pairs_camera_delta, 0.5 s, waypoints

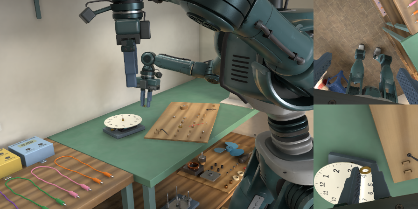R -52 -1 1475, -8 98 19, 91 15 -39, 19. L -54 -66 711, 5 95 32, -3 -32 95, 110. Base. Camera 571, -5 -95 -32

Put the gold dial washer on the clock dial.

R: position x=-97 y=+39 z=-38 rotation rx=-3.6 ry=+23.0 rz=+6.7 grip=-4 | L: position x=+0 y=+0 z=+0 rotation rx=+0.1 ry=+0.0 rz=+0.0 | base forward=+0 left=+0 turn_left=+0.0
